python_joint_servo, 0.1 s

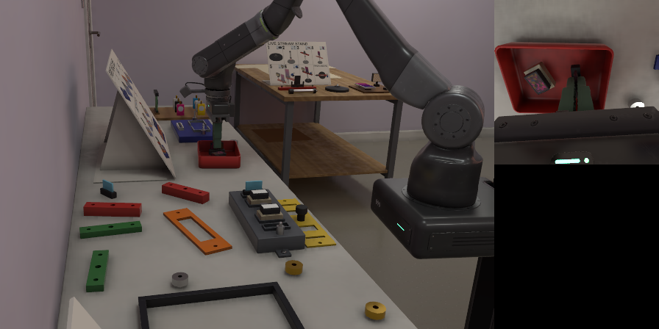R joints 33 54 69 0 57 -37, 527 -375 40, 0 0 -100, 8 -100 0, 3. Torso joints 478. Base. Camera 644 994 443, -14 -94 -32, -99 13 4
arm.servo_j([0.569, 0.941, 1.200, 0.003, 1.001, -0.651])
arm.gripper.move(0.003)
torso.move(0.478)
base.move(0.000, 0.000, 0.000)

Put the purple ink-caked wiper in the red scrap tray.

arm.servo_j([0.569, 0.949, 1.201, 0.003, 0.993, -0.651])
arm.gripper.move(0.020)
